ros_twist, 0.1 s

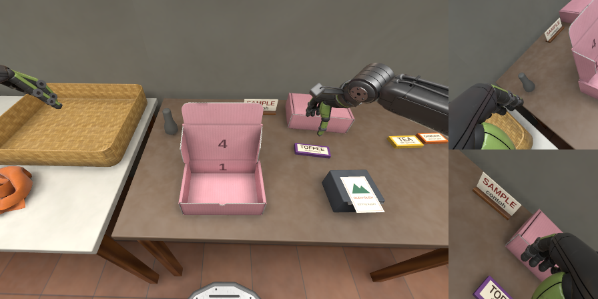R 592 -291 167, -1 0 -100, 100 5 -1, 78, tips 15 1 124, 21 93 125, 4 93 125, -13 94 121, -27 91 108. L 393 378 345, -7 -15 -99, -90 43 0, 96, tips 15 12 123, 21 -104 125, 4 -107 125, -13 -107 122, -28 -103 103. Base. Head 0 49. Camera 101 1 593, 66 0 -75, 0 -100 0

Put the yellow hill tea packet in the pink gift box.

right_twist: {linear: {x: -0.002, y: 0.012, z: 0.005}, angular: {x: 0.00, y: 0.00, z: 0.00}}
right_gripper: {position: 0.078}
right_thumb: {thumb_x: 0.000, thumb_y: 0.000, thumb_z: 0.000}
right_index: {index_x: 0.000, index_y: 0.000, index_z: 0.000}
right_middle: {middle_x: 0.000, middle_y: 0.000, middle_z: 0.000}
right_ring: {ring_x: 0.000, ring_y: 0.000, ring_z: 0.000}
right_little: {little_x: 0.000, little_y: 0.000, little_z: 0.000}
left_twist: {linear: {x: -0.001, y: 0.017, z: -0.006}, angular: {x: 0.00, y: 0.00, z: 0.00}}
left_gripper: {position: 0.096}
left_thumb: {thumb_x: 0.000, thumb_y: 0.000, thumb_z: 0.000}
left_index: {index_x: 0.000, index_y: 0.000, index_z: 0.000}
left_middle: {middle_x: 0.000, middle_y: 0.000, middle_z: 0.000}
left_ring: {ring_x: 0.000, ring_y: 0.000, ring_z: 0.000}
left_little: {little_x: 0.000, little_y: 0.000, little_z: 0.000}
cmd_vel: {linear: {x: 0.005, y: -0.032}, angular: {z: 0.00}}
head: {pan: 0.00, tilt: 0.00}
